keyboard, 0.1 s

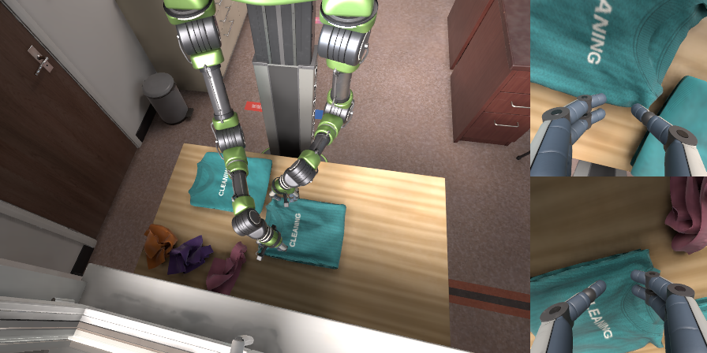R -104 1161 278, 0 100 0, -92 0 38, 34, tips 0 -26 145, 12 25 147, -12 25 147. L -51 1162 476, 0 100 0, -100 0 -3, 34, tips 0 26 145, 12 -25 147, -12 -25 146. Base. Camera 2022, -10 89 44, 99 11 0

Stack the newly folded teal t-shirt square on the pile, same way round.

R> d16 r2 s3 L> d14 r3 s4
